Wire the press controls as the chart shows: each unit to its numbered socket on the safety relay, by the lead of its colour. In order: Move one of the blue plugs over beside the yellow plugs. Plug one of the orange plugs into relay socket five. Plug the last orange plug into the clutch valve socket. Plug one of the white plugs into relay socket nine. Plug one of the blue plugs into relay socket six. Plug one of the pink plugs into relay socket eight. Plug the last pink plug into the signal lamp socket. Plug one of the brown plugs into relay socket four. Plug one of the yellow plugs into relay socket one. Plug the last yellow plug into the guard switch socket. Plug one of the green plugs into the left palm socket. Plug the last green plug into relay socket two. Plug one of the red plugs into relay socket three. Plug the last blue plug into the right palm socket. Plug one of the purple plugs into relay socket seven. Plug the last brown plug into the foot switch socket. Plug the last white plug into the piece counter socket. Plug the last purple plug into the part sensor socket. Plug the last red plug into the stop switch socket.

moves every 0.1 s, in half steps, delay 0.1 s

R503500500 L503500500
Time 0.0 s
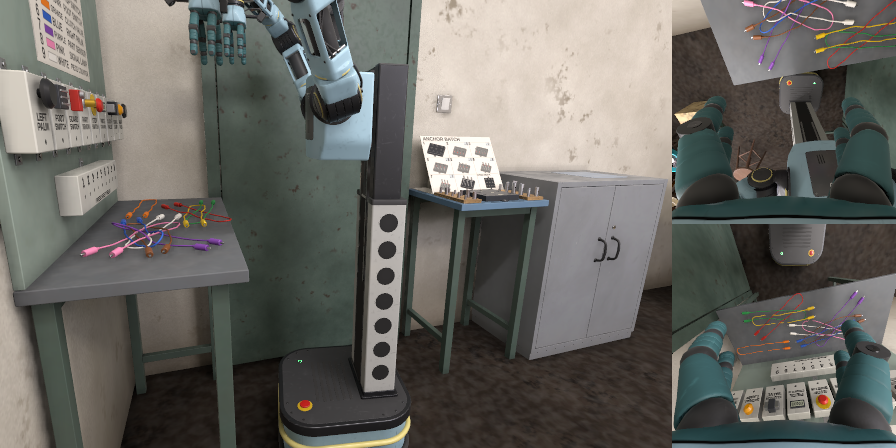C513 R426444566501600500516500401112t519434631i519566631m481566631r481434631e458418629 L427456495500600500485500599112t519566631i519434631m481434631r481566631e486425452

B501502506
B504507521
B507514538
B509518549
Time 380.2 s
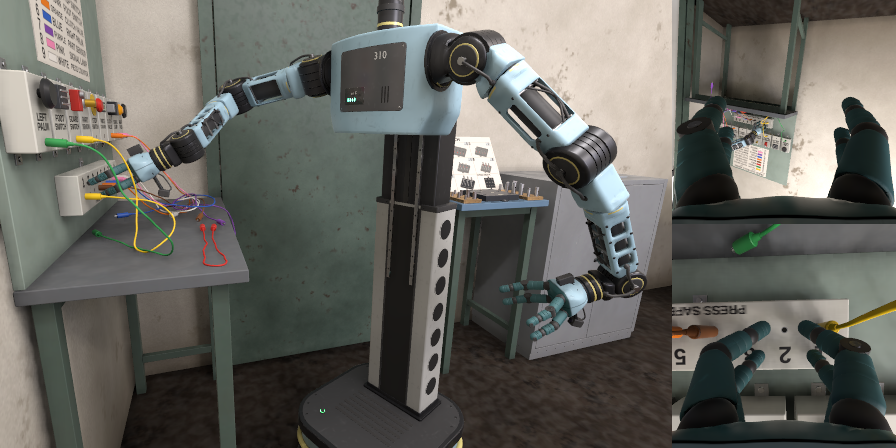C513 R362533487416546471532500405027t518479631i519522632m481535634r481471633e426473568 L606591449408539503502513401112t519566631i519434631m481434631r481566631e616506436

R563456524512496469500m500487498
R572446525511498468500m500486498
R572442525511498468500
R553456519510500476500m500496499 L500500500
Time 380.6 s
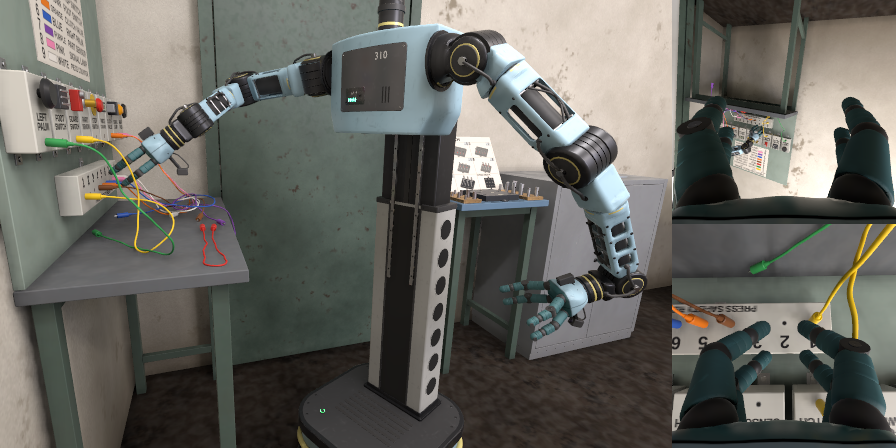C513 R374525492426563474533500406026t518479631i519521631m481524632r481478631e428467576 L606591449408539503502512401112t519566631i519434631m481434631r481566631e616506436

R529478509505500487500
R510492503
hold
hold
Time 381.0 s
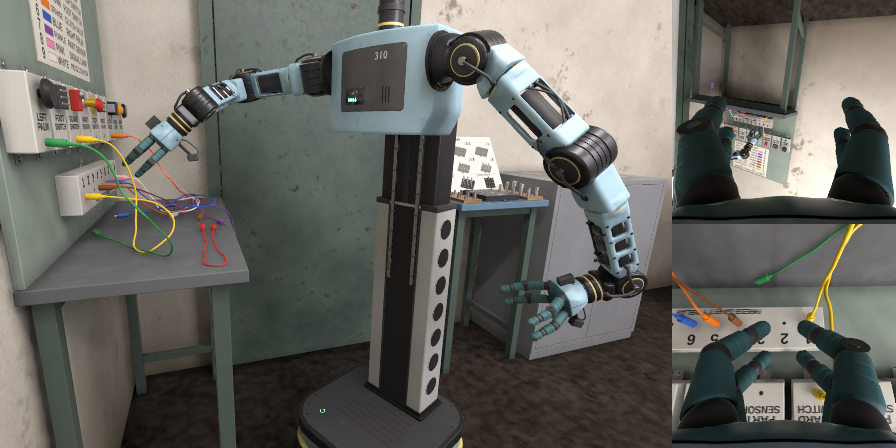C513 R379521493432569476533500406026t518479631i519521631m481521631r481479631e430464579 L606591449408539503502513401112t519566631i519434631m481434631r481566631e616506436

R501534519500508497500
R503568535501514494500
R495594538502520496500
R485600528500520497500
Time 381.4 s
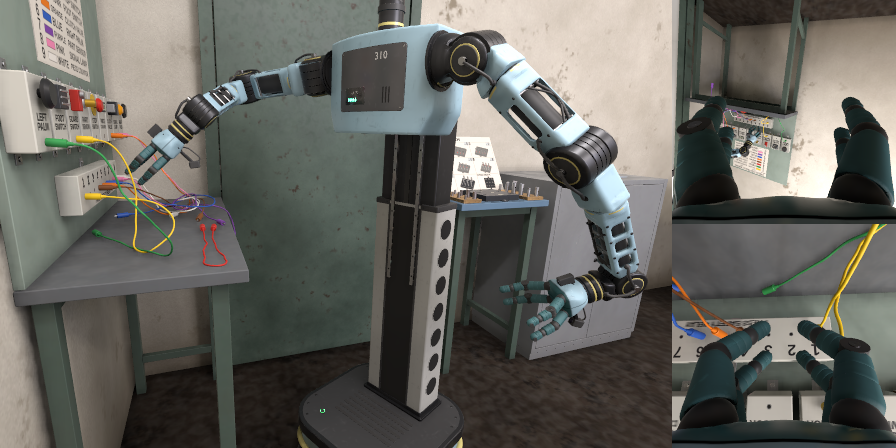C513 R379528497432571480528500404026t518479631i519521631m481521631r481479631e430465579 L606591449408539503502512401112t519566631i519434631m481434631r481566631e616506436

R471598511500520500500
R460592496500518503500e477532443
R456580482499518506500
R453568472500520507500
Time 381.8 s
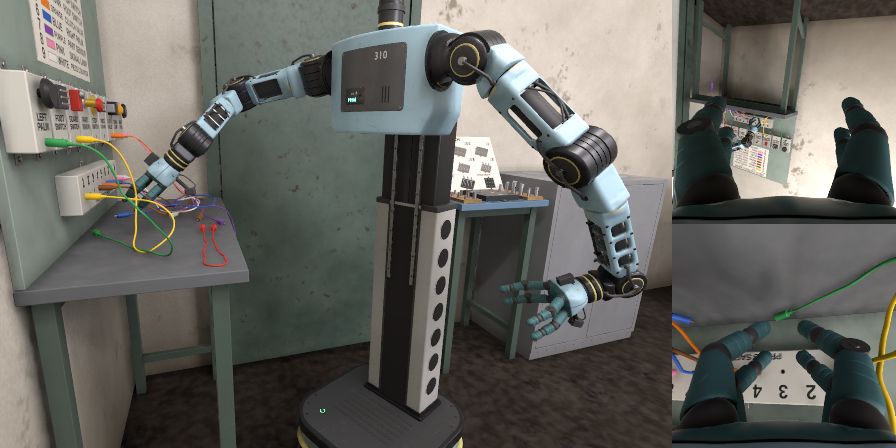C513 R374546499430570488517500401026t518479631i519521631m481521631r481479631e427471573 L606591449408539503502512401112t519566631i519434631m481434631r481566631e616506436

R453552465499522506500
R453540462499524506500
R455528461499522506500
R459522463501520504500
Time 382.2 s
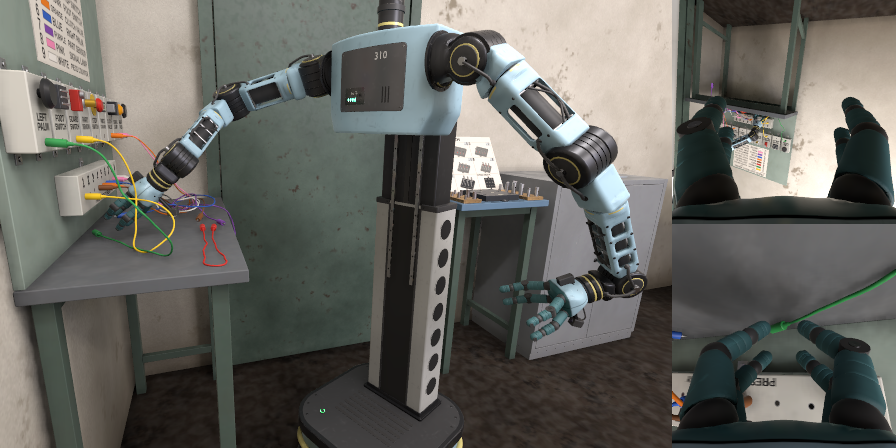C513 R365555493426568498503500400026t518479631i519521631m481521631r481479631e424478558 L606591449408539503502513401112t519566631i519434631m481434631r481566631e616506436

R464518467500512503500
R469514473
R477514485
R484516492
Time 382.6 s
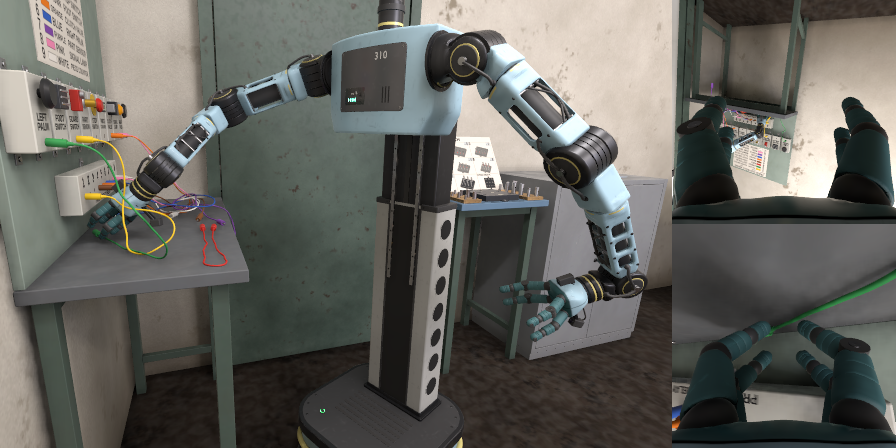C513 R358559487426567503496500400026t518479631i519521631m481521631r481479631e424482547 L606591449408539503502513401112t519566631i519434631m481434631r481566631e616506436

hold
R497506500
hold
hold
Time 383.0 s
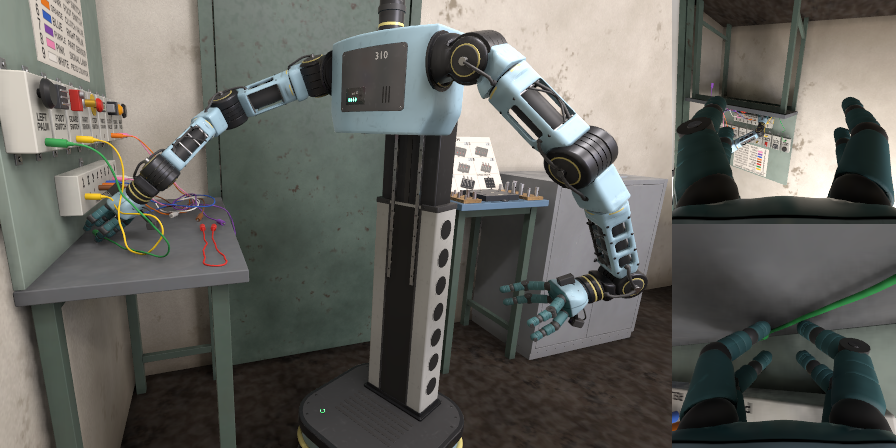C513 R357561486425566503496500400026t518479631i519521631m481521631r481479631e424484544 L606591449408539503502513401112t519566631i519434631m481434631r481566631e616506436

hold
hold
Ri500501500
hold
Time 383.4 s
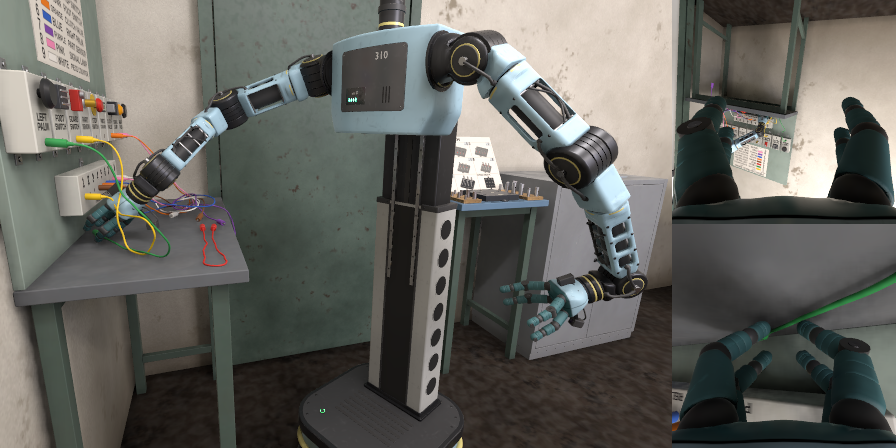C513 R357561486425566503496500400026t518479631i519521631m481521631r481479631e424484544 L606591449408539503502513401112t519566631i519434631m481434631r481566631e616506436

Rt501500500
hold
Ri500501500
Rt500505500i500495500m500494500r500505500
R498506501
Rr500505500
Rt500505500i500495500m500494500r500505500
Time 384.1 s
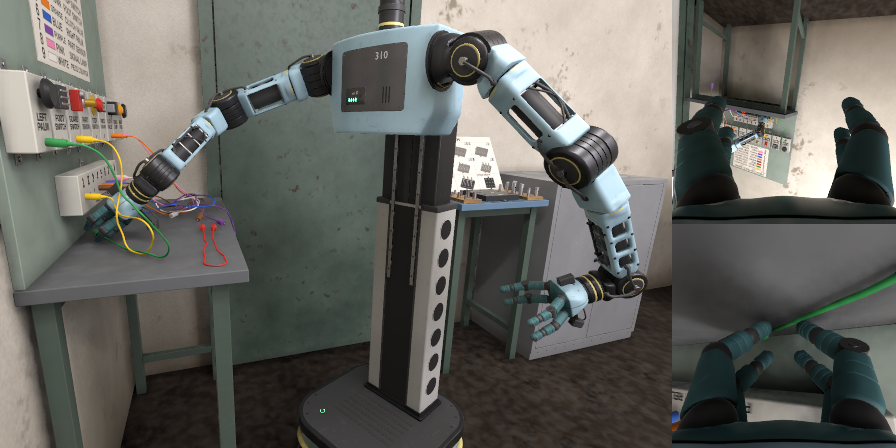C513 R357561486425566503496500400022t518481631i519519631m481518631r481481631e424484544 L606591449408539503502513401112t519566631i519434631m481434631r481566631e616506436

Rt500505500i500495500m500494500r500505500
Rt500505500i500495500m500494500r500505500
Rt500505500i500494500m500494500r500505500
Rt500505500i500494500m500494500r500505500
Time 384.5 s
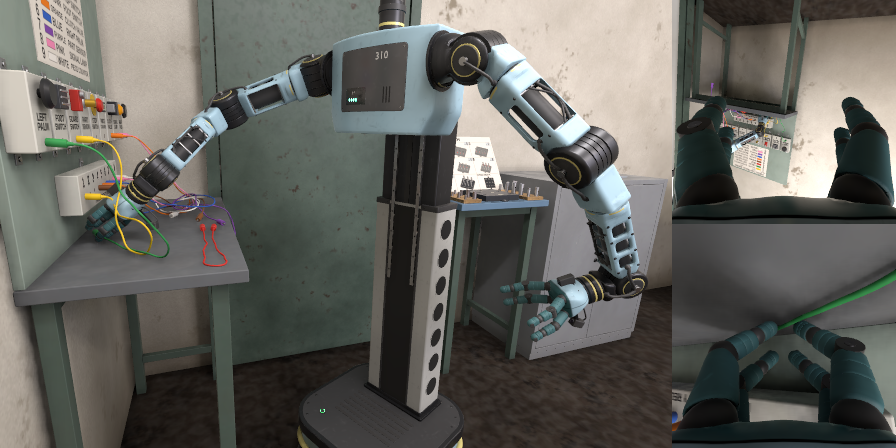C513 R357561486425566502496500400014t518487631i519517632m481512631r481487631e424484544 L606591449408539503502513401112t519566631i519434631m481434631r481566631e616506436

Rt500505500i500493500m500494500r500505500
Rt500506500i500493499m500494500r500505500
Rt500506500i500492499m500494500r500505500
Rt500506500i500491499r500506500
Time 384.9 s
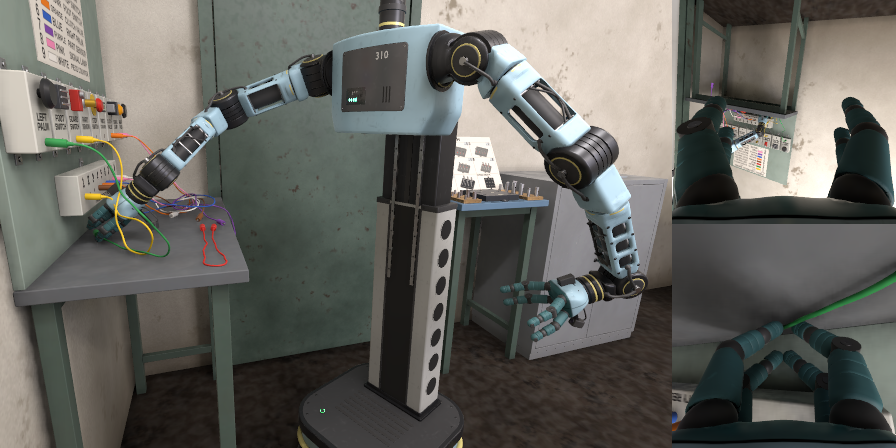C513 R357560486425566502496499400007t518492631i519515632m481506632r481492632e424484544 L606591449408539503502513401112t519566631i519434631m481434631r481566631e616506436

Rt500506500m500495499r500507499
Ri500491498r500508498
Ri500490498
Rr500507498
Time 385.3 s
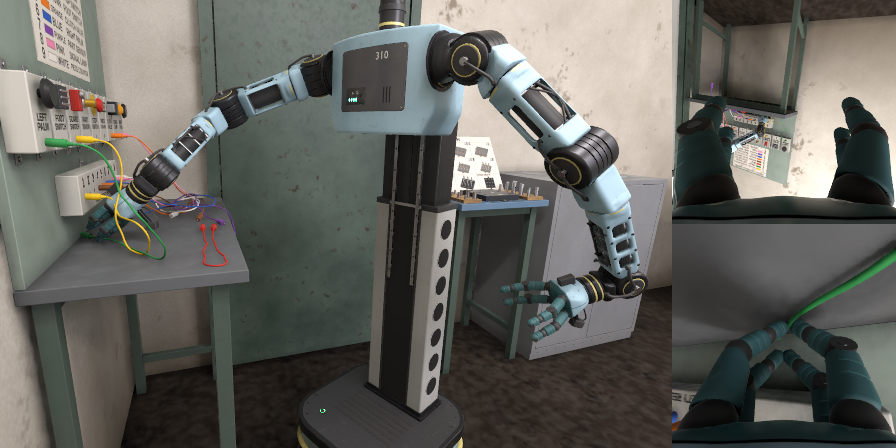C513 R357560486425566502496499400001t518497633i519514633m481506633r481493633e424484544 L606591449408539503502513401112t519566631i519434631m481434631r481566631e616506436

Rt501504498i500493498r500505498
Rt501513493i500478490m500479489r500520490
Rt501523486i500465479m500466477r500533478
Rt500528479i500457468m500459465r500541466
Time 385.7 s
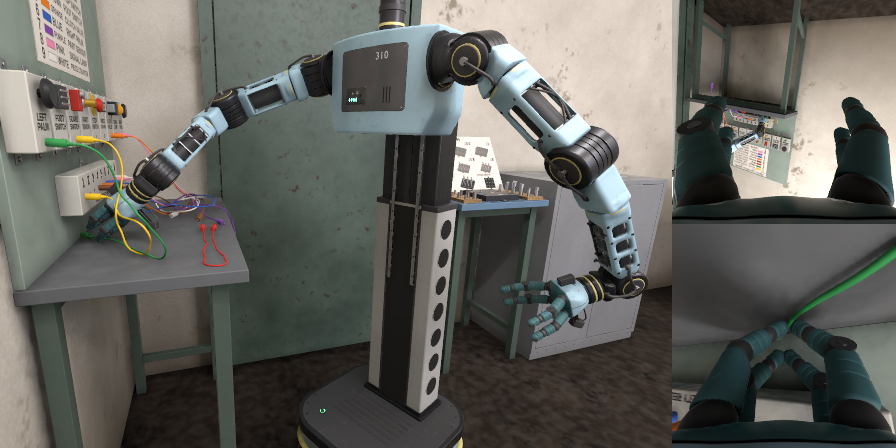C513 R357560486425566502496499400000t518497633i519513633m481505633r481494633e424484544 L606591449408539503502513401112t519566631i519434631m481434631r481566631e616506436

Rt500527480i500458469m500460466
Rr500540467
Rt500524483
hold
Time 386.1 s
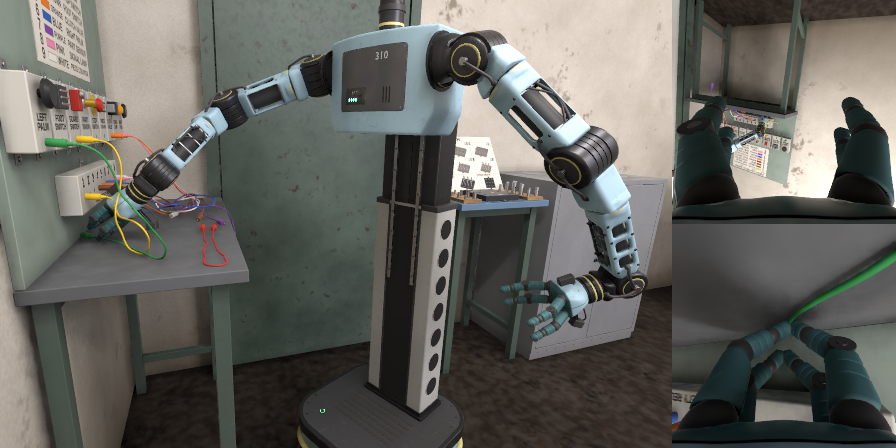C513 R357561486425566502496499400000t519501630i519511632m481504632r481495633e424484544 L606591449408539503502513401112t519566631i519434631m481434631r481566631e616506436

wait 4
R507506510
R518506519502498499500
R531506527502496499500
R537506532502494499500
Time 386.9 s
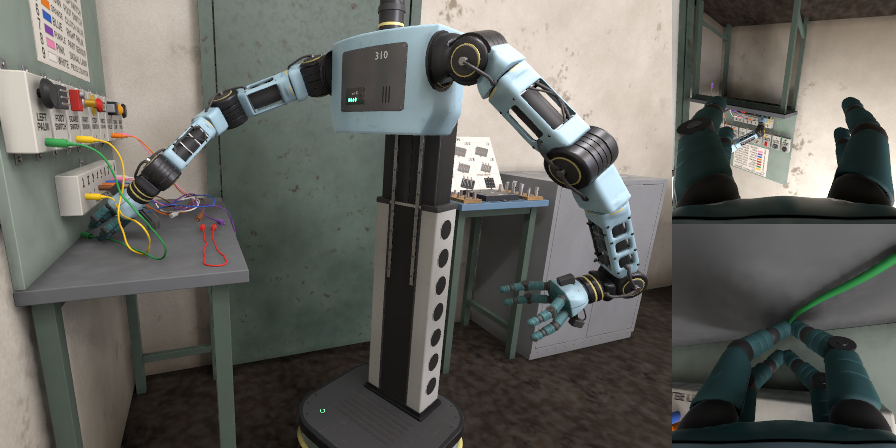C513 R358560487425566502496499400000t519501630i519511632m481504632r481495633e424484546 L606591449408539503502513401112t519566631i519434631m481434631r481566631e616506436

R543506536502494499500e499488540
R548506540502492496500e500484544
R552504542503492493500
R552504542501492492500
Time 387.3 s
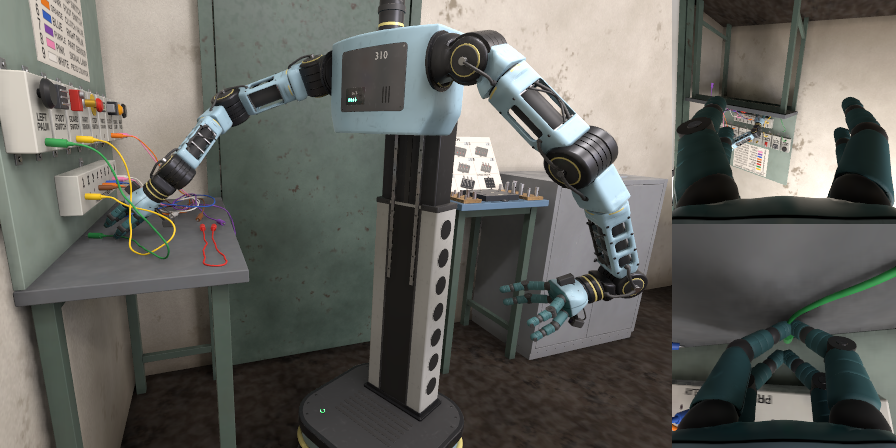C513 R365560492425566499500499400000t519501630i519511632m481504632r481495633e424481553 L606591449408539503502513401112t519566631i519434631m481434631r481566631e616506436

R553504541503492490500
R553506536502494489500
R550506533502494489500
R549506531502494489500
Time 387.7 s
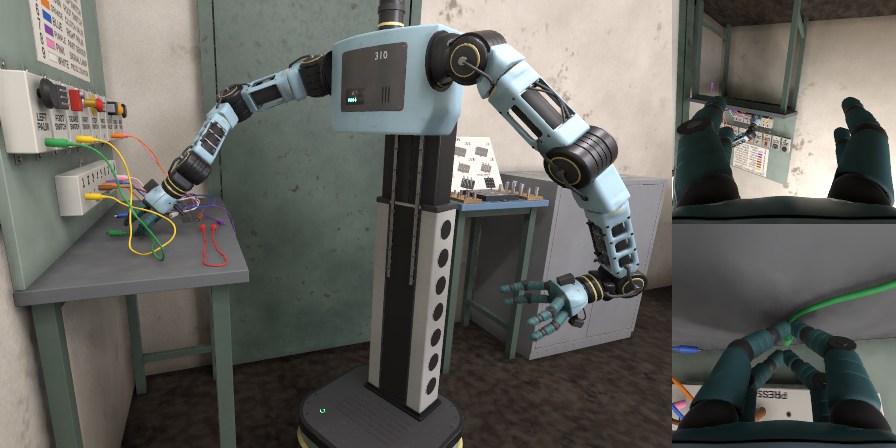C513 R374560499429570496505500400000t519501630i519511632m481504632r481495633e425478563 L606591449408539503502513401112t519566631i519434631m481434631r481566631e616506436

R541506527503496490500
R527506518503498493500
hold
hold
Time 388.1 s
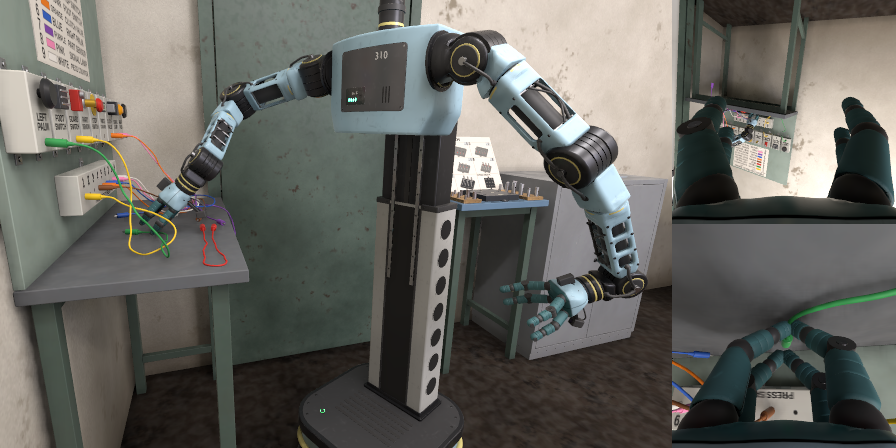C513 R381560503432573495508500400000t519501630i519511632m481504632r481495633e427477568 L606591449408539503502512401112t519566631i519434631m481434631r481566631e616506436

hold
R502506503
Ri500460471m500461468r500539468
Rt500514490i500469481m500471479r500529479
Rt500494498i500491493m500496493r500505493
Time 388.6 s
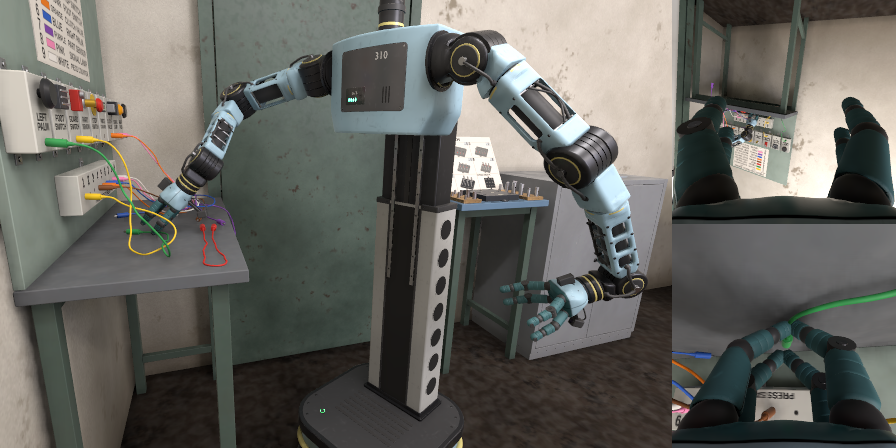C513 R382560503433574495508500400000t519501630i519511632m481504632r481495633e427476568 L606591449408539503502513401112t519566631i519434631m481434631r481566631e616506436

Rt500481500i500508498m500515498r500487498
Rt500481501i500511499m500517499r500485499
Rt500481502i500514501
Rt500486502i500513502
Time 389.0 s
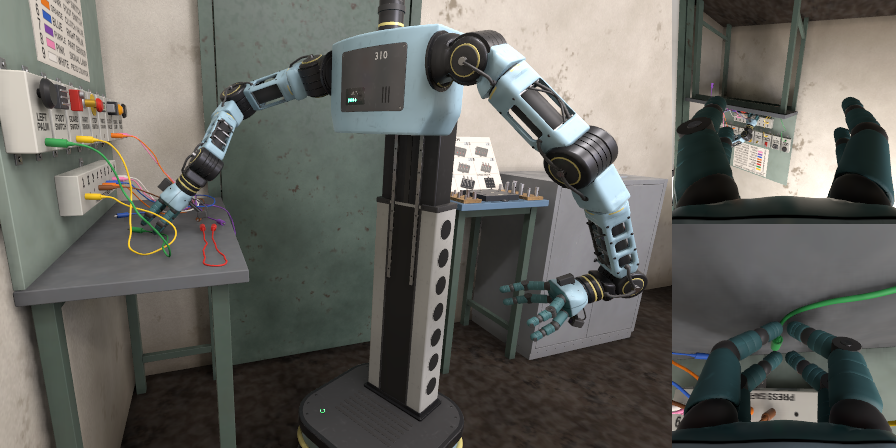C513 R382561503433574495508500400009t518488629i519513629m481513630r481487630e427477568 L606591449408539503502513401112t519566631i519434631m481434631r481566631e616506435

Rt500489501i500510501
Rt500492501i500508501m500501500
Rt500497501i500503501m500498500r500502500
Rt500508498i500489497m500487496r500512496
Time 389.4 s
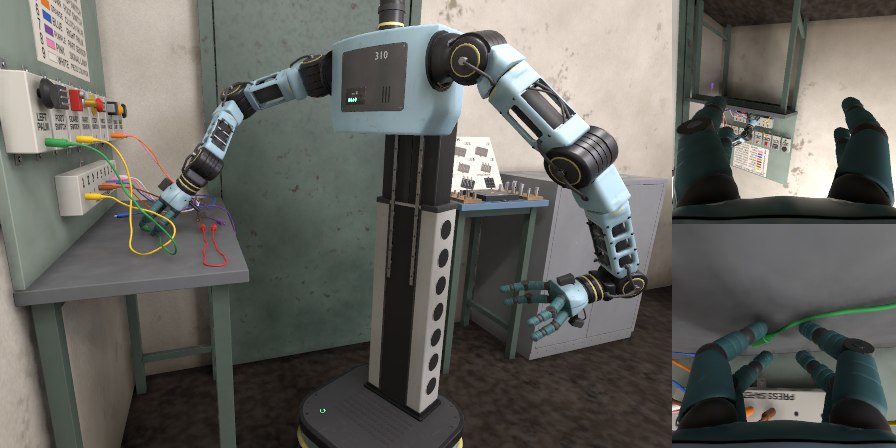C513 R382561503433574495508501400032t518475631i519523630m481521631r481479631e427477568 L606591449408539503502513401112t519566631i519434631m481434631r481566631e616506436

Rt500519494i500474490m500474489r500525489
R498502501t500527489i500462481m500465480r500534480
R497488500500500497500t500518493i500474488m500477488r500523488
R493470500500500493500t500488505i500518507m500516505r500485505
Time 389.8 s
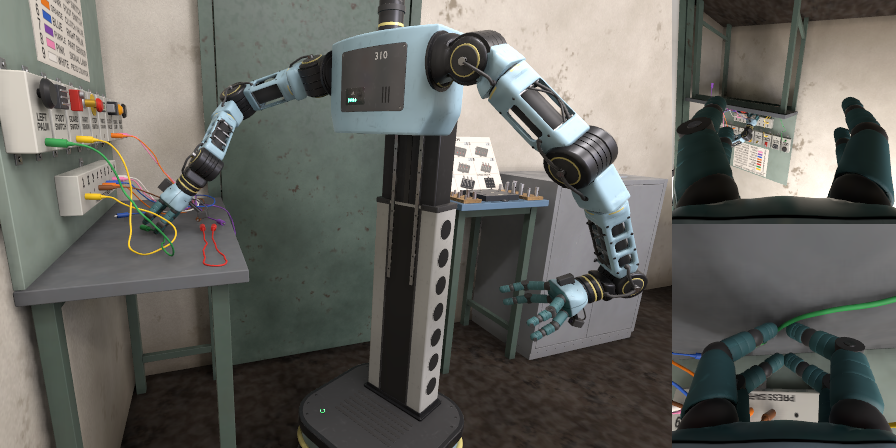C513 R382561503433574495508501400000t518489626i519505624m481505626r481494625e427477568 L606591449408539503502513401112t519566631i519434631m481434631r481566631e616506436

R484460499499500488500t501485506i500523509r500484506
R472458498501500484500t501484506i500526508r500485505
R459460497502500479500t500494502i500511503
R455462495501500477500t500501500i500501500
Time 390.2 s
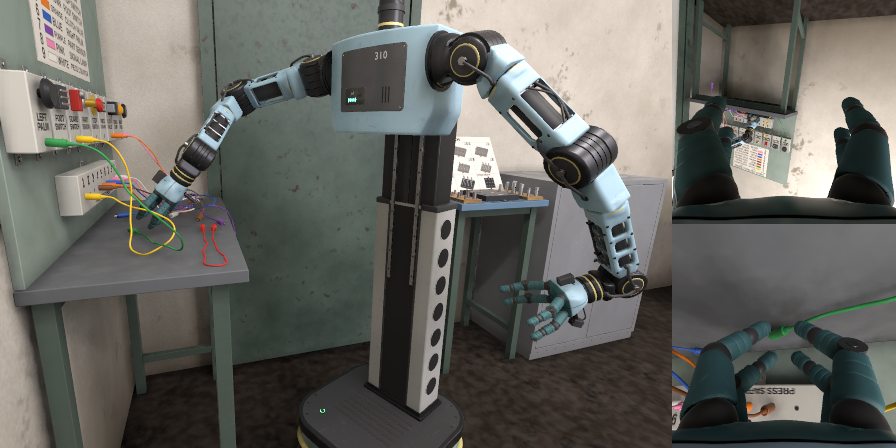C513 R379556503438578495508500400028t519477632i519521632m481518630r481482630e427474570 L606591449408539503502512401112t519566631i519434631m481434631r481566631e616506436

R466474497500500483500t500504499i500496499
Rt500503499i500496499
hold
R501498502
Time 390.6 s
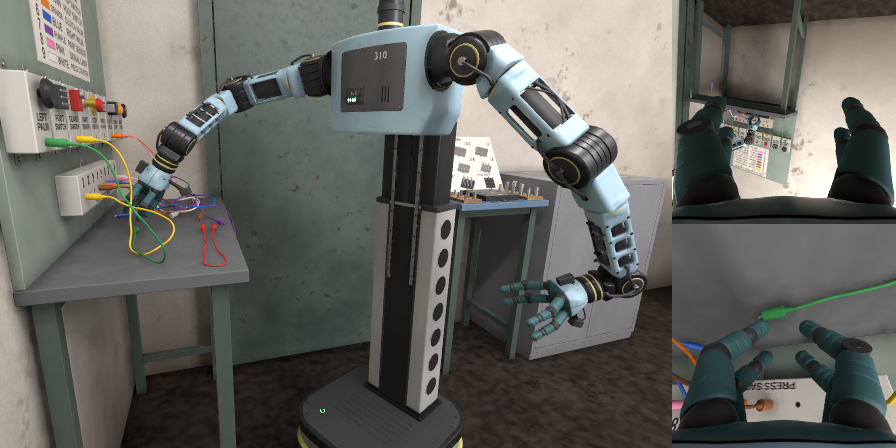C513 R373551502447584496508500400028t519478632i519523632m481521631r481479631e426471569 L606591449408539503502513401112t519566631i519434631m481434631r481566631e616506436

hold
hold
R497508502501514512500
R492516506502528523500
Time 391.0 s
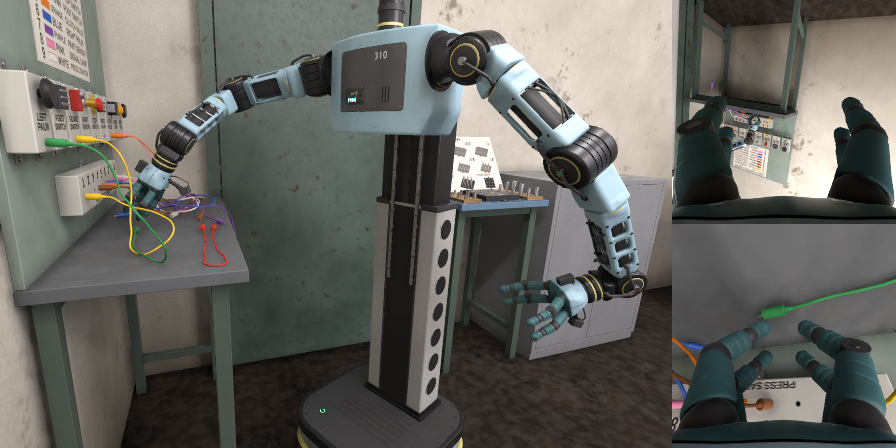C513 R373551502446584496508500400027t519479631i519522631m481521631r481479631e426471569 L606591449408539503502513401112t519566631i519434631m481434631r481566631e616506436

R490522507502538530500
R490520507503540532500e491526453
R492518506502544528500e490526441
R491512504502546520500
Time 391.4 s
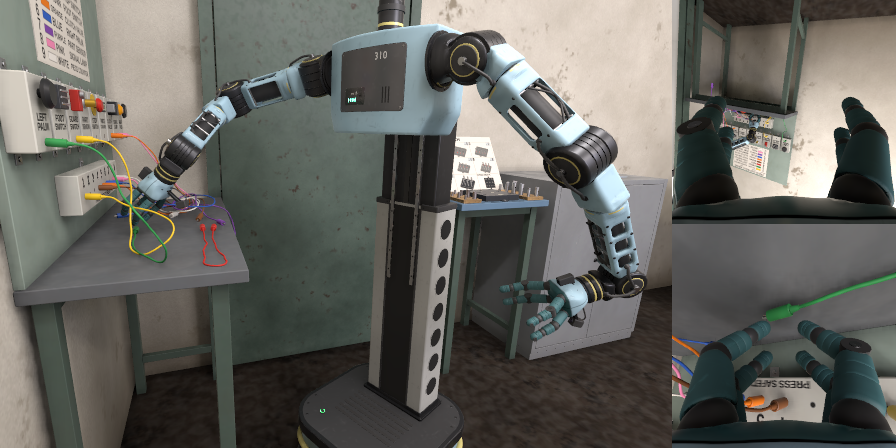C513 R371554504434574511485501401026t519479631i519522631m481521631r481479631e425475563 L606591449408539503502513401112t519566631i519434631m481434631r481566631e616506435

R491508501502550513500
R493504500503550508500
R496504501502552503500
R496502501502552503500
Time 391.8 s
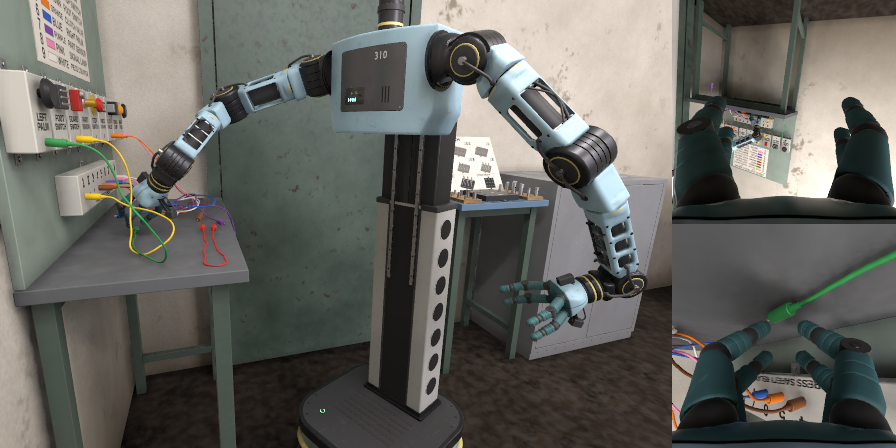C513 R369556504434568532456500410026t519479631i519521631m481521631r481479631e424480552 L606591449408539503502513401112t519566631i519434631m481434631r481566631e616506436

R496502501502552503500
R496502501501552504500
R497510500500548503500
R498518501500540500500
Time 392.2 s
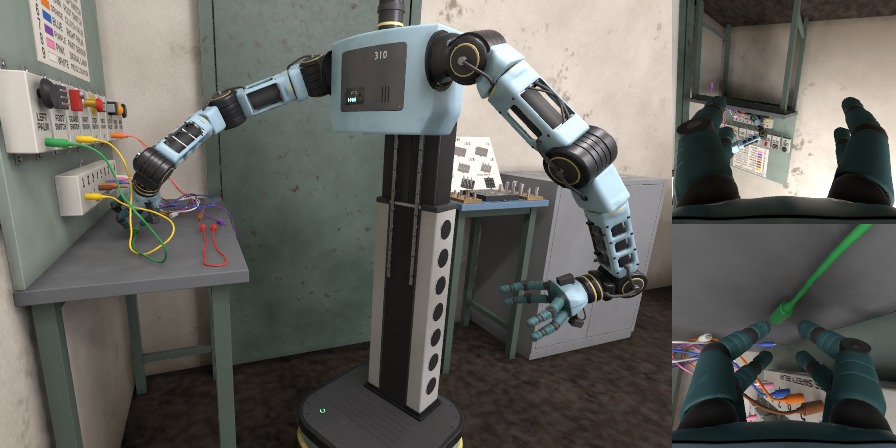C513 R369557505449567554427500431026t519479631i519521631m481521631r481479631e425485537 L606591449408539503502513401112t519566631i519434631m481434631r481566631e616506436

R501524502500524500500
R501522502
R501514502
hold
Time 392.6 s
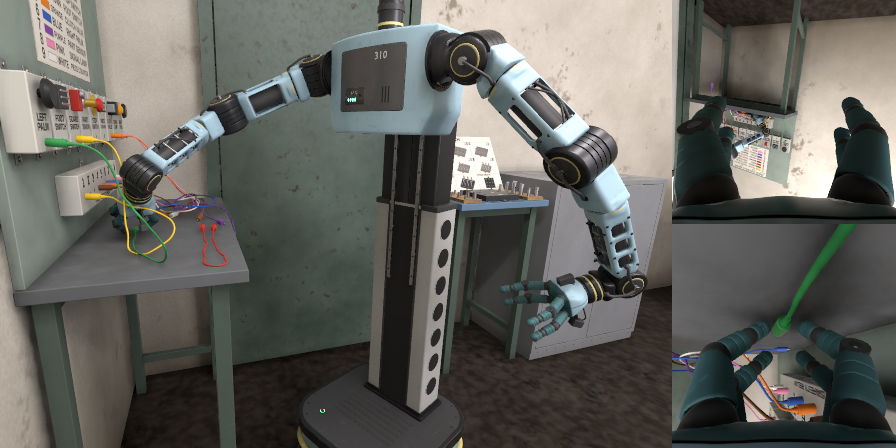C513 R369561505455567560420501440026t519479631i519521631m481521631r481479631e428488531 L606591449408539503502513401112t519566631i519434631m481434631r481566631e616506436

R500504503500500500500
R500504503
hold
Rt500506500i500494500m500495500r500506500
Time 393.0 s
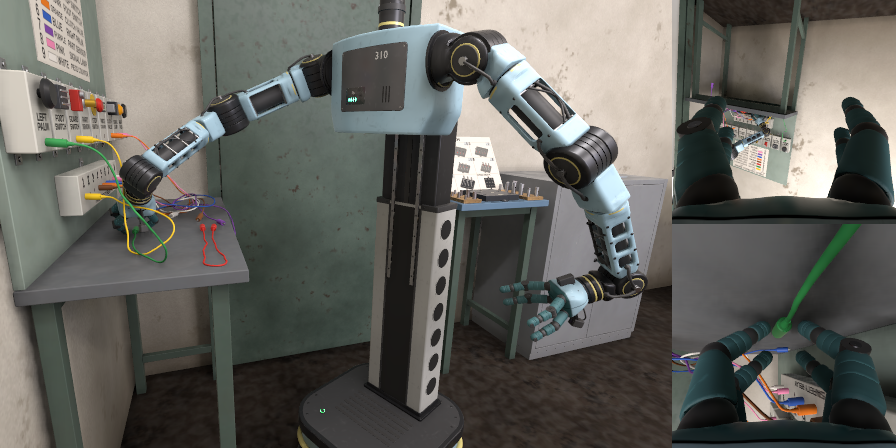C513 R369561505456567560420500440026t518479631i519521631m481521631r481479631e428488530 L606591449408539503502513401112t519566631i519434631m481434631r481566631e616506436

R500502503t500506499i500493498m500494499r500506498
R500500503t500515494i500477491m500479492r500522491
Rt500523488i500464480m500466481r500534481
R502500503t500521489i500467481m500469481r500531481
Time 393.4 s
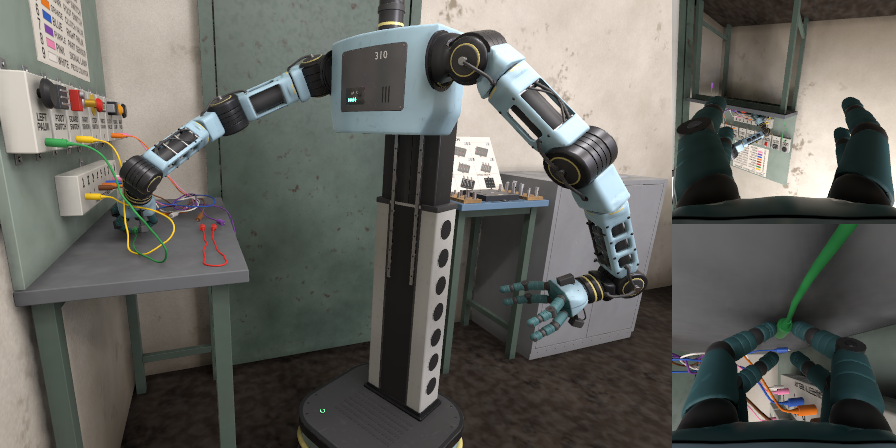C513 R369561505456567560420500440010t518487629i519513629m481510628r481491627e428488530 L606591449408539503502513401112t519566631i519434631m481434631r481566631e616506436

R502504503t500514494i500478490m500485493r500514493
R502510503t500508497i500487495m500494498r500505498
R501514502t500509497i500485494m500492497r500507497
R501518502t501512495i500481491m500488494r500512494
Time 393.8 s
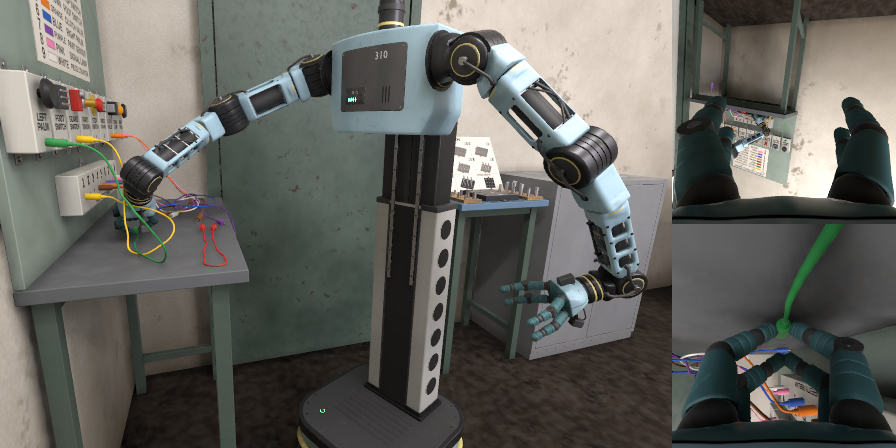C513 R369561505455567560420500440009t518487629i519512629m481506627r481495626e428488530 L606591449408539503502513401112t519566631i519434631m481434631r481566631e616506436

R500520503t501515494i500477489m500484491r500516492
Rt501517492i500474485m500481488r500519489
R500520503t501520490i500470482m500478485r500522486
R500518503t501522489i500467479m500475483r500524483
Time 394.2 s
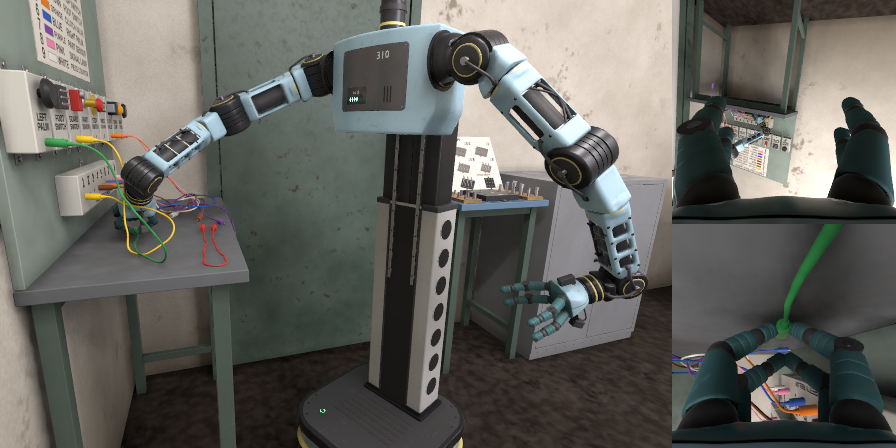C513 R369561505455567560420499440008t518488629i519512629m481506627r481496626e428489529 L607591449408539503502513401112t519566631i519434631m481434631r481566631e616506436

R500502503
R501484502500496497500
R505474504502484499500
R509468506500468500500e477468565
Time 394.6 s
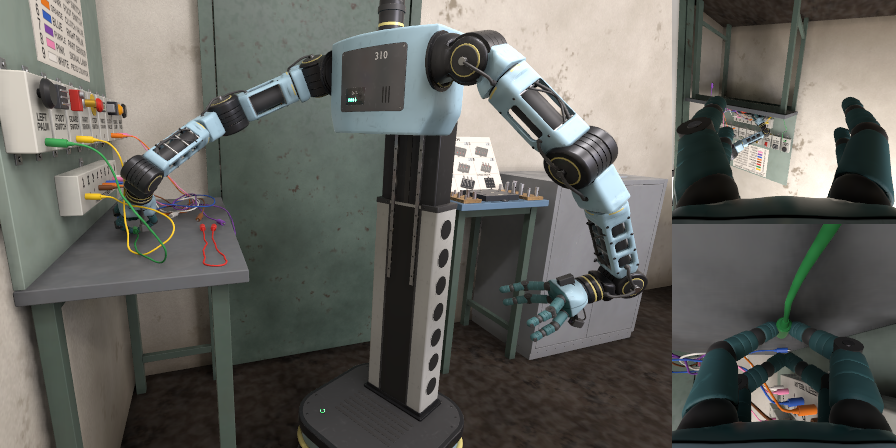C513 R369560505455567559421500439008t519488629i519512629m481506627r481496626e428488531 L606591449408539503502513401112t519566631i519434631m481434631r481566631e616506436

R516474508500454500500
R520482511500444500500
R520486508500438500500
R519484506500438500500
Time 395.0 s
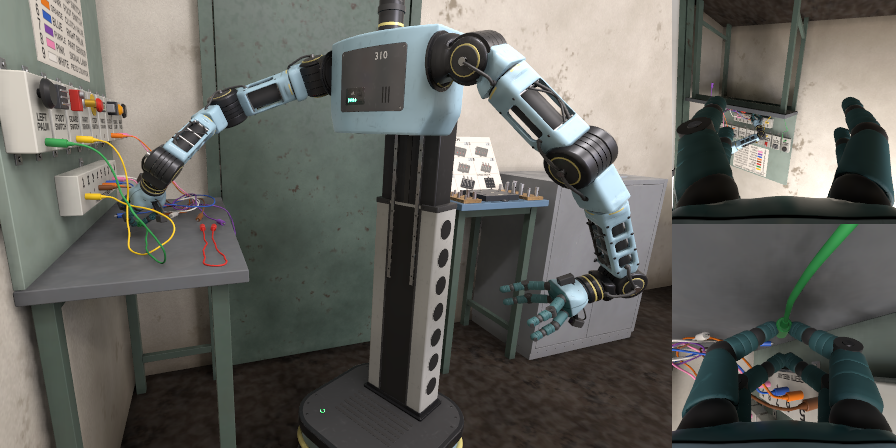C513 R371556505439567543442500419008t519488629i519512629m481506627r481496626e424483544 L606591449408539503502513401112t519566631i519434631m481434631r481566631e616506436

R521478502502436499500
R524470500500436500500
R528458495500436500500
R531448488500436503500
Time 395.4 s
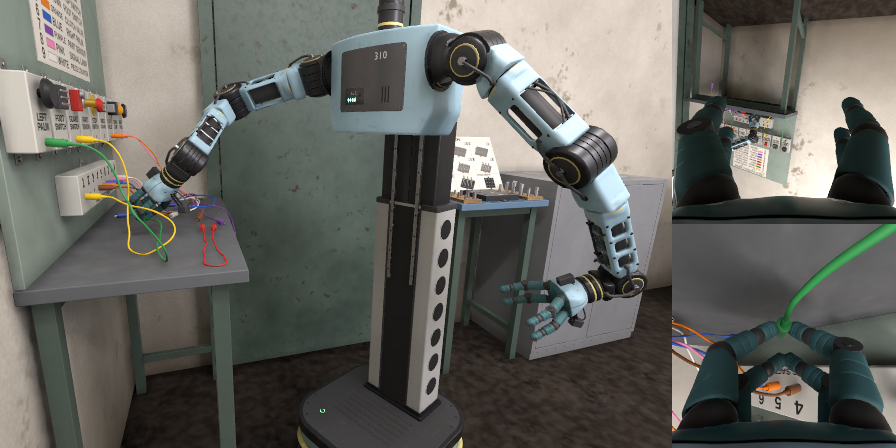C513 R374551505427567517478500403008t519488629i519511629m481506627r481496626e424478559 L606591449408539503502513401112t519566631i519434631m481434631r481566631e616506436

R528438478500436503500
R520434466501438504500
R499438450501444504500
R473446441499452506500
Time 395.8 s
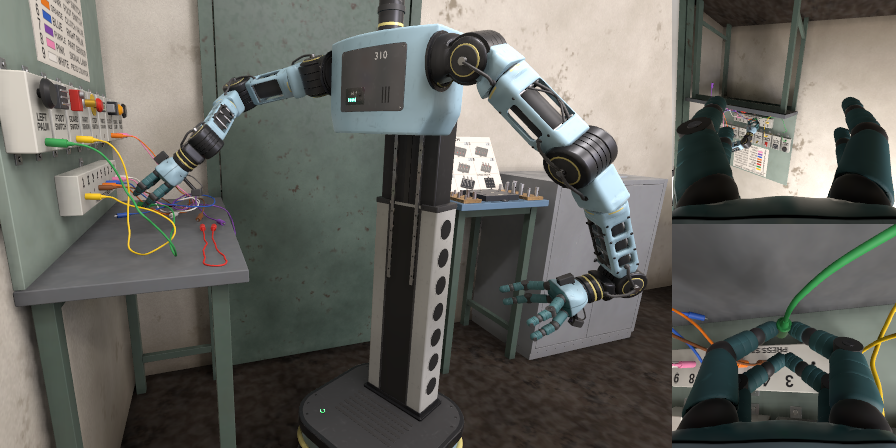C513 R379541500425565488516500401008t519488629i519511629m481506627r481496626e427471573 L606591449408539503502512401112t519566631i519434631m481434631r481566631e616506436

R446468445500468503500
R432488455t499522488i501468480e486496473
R447498474e486498470
R472500488
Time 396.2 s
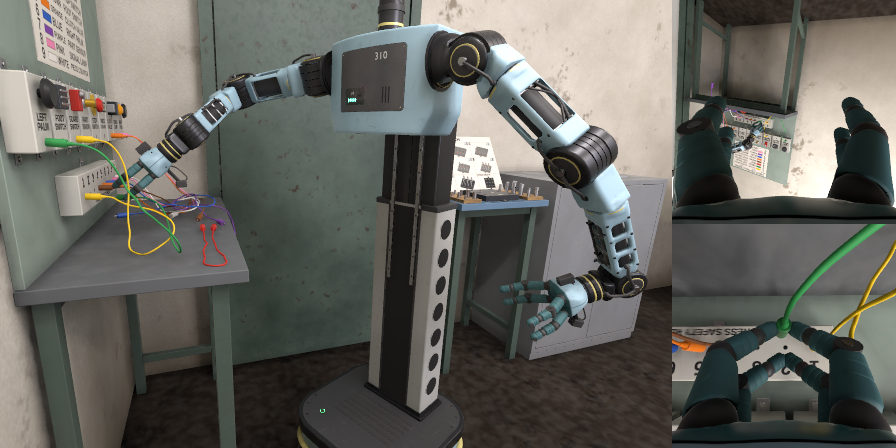C513 R370536490428565475533501406008t518488629i519512629m481506627r481496626e427469572 L606591449408539503502512401112t519566631i519434631m481434631r481566631e616506435

R492498499
Rt501517492i501475486m500482489r500517489
Rt501511496i501483492m500490495r500509495
Rt501508497i501487494m500494497r500505497
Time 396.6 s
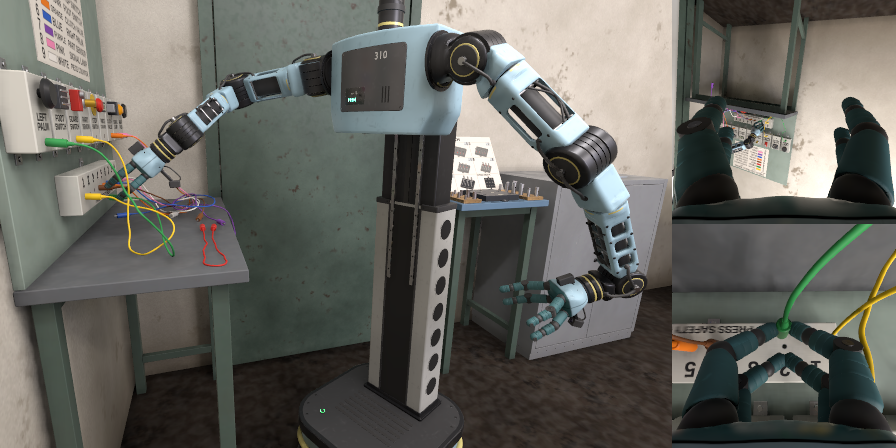C513 R368536489428564475534501406008t518488629i519512629m481506627r481496626e426469570 L606591449408539503502513401112t519566631i519434631m481434631r481566631e616506436

Ri501487495
Ri501487494
Ri501487494r500507497
Rt500511496i501485494m500492496r500508497
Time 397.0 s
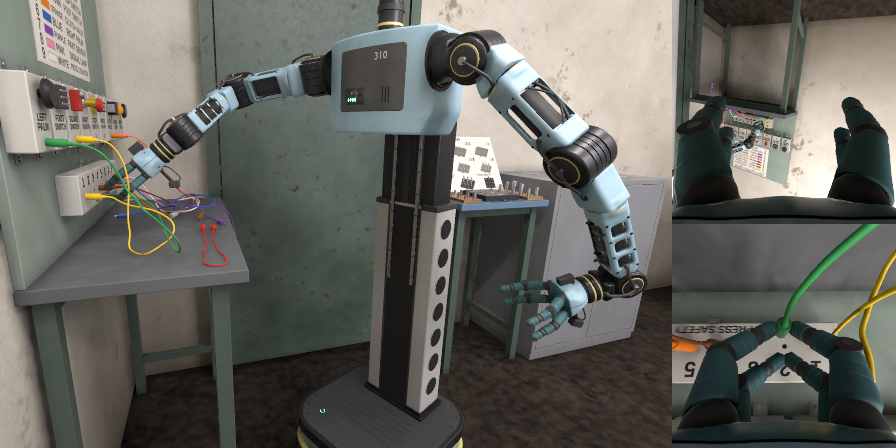C513 R368536489428564475533501406009t519487629i519512629m481506627r481494627e426469570 L606591449408539503502513401112t519566631i519434631m481434631r481566631e616506436

Ri501485494
Ri502485494
Ri502484493
Rt500510496i502484493
